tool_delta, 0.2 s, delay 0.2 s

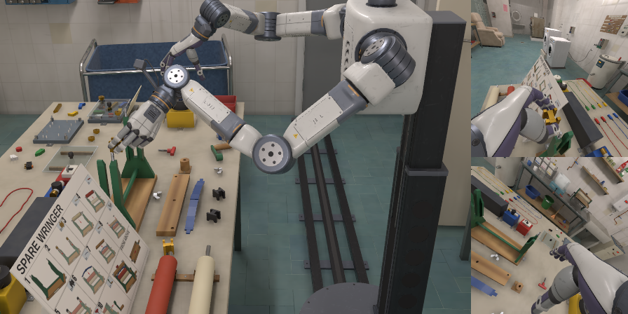R -172 537 1623, 0 100 0, -100 0 5, 96, tips 15 -12 123, 21 106 124, 4 106 125, -13 107 122, -28 104 102. L -311 585 1245, -71 71 3, 4 0 100, 23, tips 15 -28 124, 24 -65 125, 6 -65 125, -10 -43 56, -22 -42 51. Base. Camera 882, -1 45 89, 100 2 0

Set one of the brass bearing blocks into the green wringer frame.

R500500500 L504506506499500499486t502483495i499509497m500508497r500500500l501500500
